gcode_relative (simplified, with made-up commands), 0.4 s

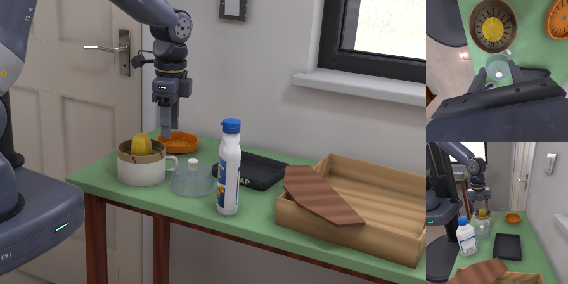R 172 418 849, 1 1 -100, -34 94 0, 51. Base. Camera 867 -544 1277, -48 80 -36, 85 53 4

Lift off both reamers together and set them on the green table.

G91 G1 X-61.1 Y-10.9 Z5.3 A0.0 B-0.1 C0.0 S61.2
